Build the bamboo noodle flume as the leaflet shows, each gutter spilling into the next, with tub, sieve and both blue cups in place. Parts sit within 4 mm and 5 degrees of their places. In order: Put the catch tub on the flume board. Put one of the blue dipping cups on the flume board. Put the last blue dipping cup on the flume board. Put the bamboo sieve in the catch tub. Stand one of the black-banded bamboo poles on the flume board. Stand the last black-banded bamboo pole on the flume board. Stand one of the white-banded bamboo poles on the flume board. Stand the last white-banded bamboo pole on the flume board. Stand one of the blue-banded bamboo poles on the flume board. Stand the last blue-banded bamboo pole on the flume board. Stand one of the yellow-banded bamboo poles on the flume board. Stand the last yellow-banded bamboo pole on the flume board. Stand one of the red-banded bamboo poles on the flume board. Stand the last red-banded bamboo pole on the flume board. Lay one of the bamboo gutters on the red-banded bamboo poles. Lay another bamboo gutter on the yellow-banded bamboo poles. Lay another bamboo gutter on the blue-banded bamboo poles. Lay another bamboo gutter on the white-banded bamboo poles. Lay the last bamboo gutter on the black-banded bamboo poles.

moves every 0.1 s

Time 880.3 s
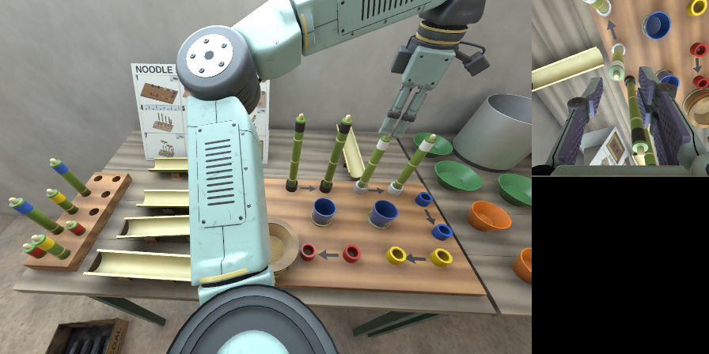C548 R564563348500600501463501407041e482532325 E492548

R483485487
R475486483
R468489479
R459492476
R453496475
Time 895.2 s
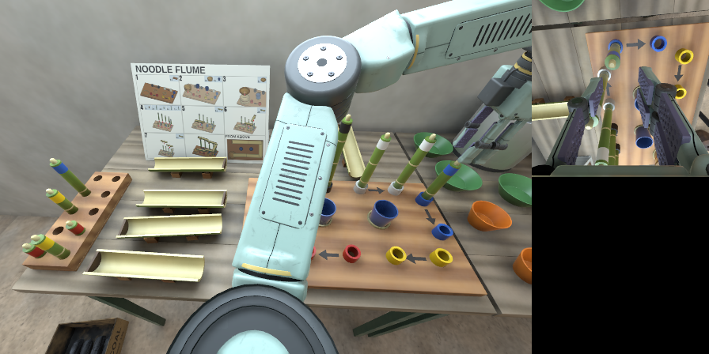C548 R603572337500600500488500401040e517534325 E492548

R458481482
R450486482e451496506
R445491484e449506508
R442495489e447509506
R441498492
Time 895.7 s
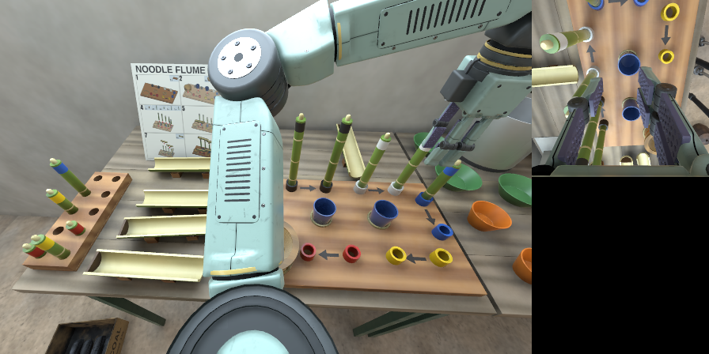C548 R578566329501600501488501401040e492533326 E492548

R440501495
R441503498
R441505502e443506487
R441505504
R440506505
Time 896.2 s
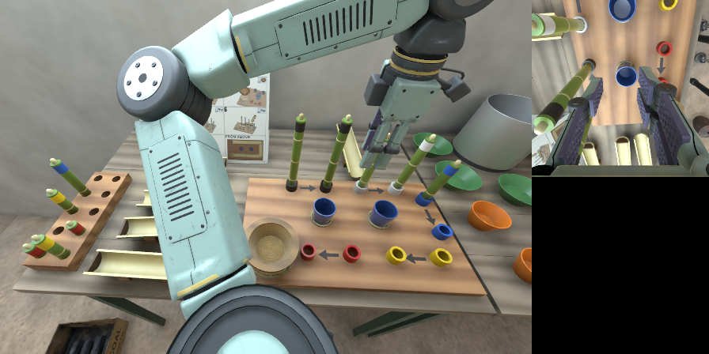C548 R545567328500600500488501401040e463537322 E492548

R440506506
R440507507e448511473
R442506507e449500462
R441506507e452501460
R441506507e456502457
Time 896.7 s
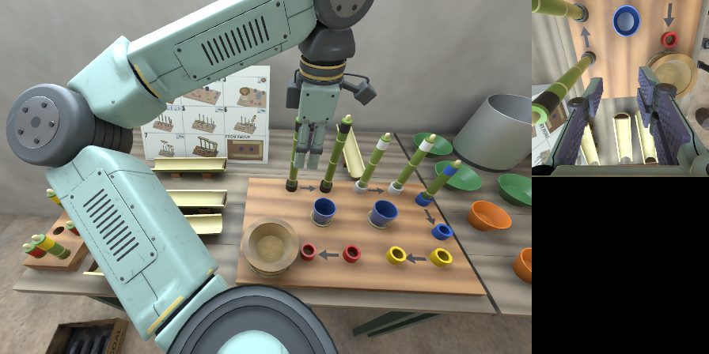C548 R514570331500600500488500401040e437542306 E492548

R442506508e461499453
R442505508e466499453
R441503508e471499454
R441503507e475502456
R441502507e480499456
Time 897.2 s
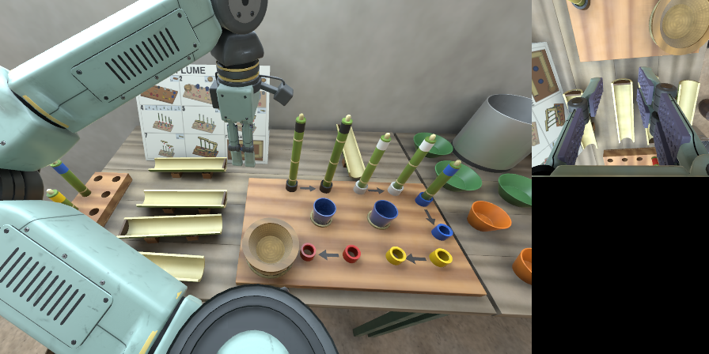C548 R484572334500600500488500401040e420542282 E492548

R443501506e485499460
R441500507e487502465
R441501506e491498466
R442500506e493499471
R442498505e494502476
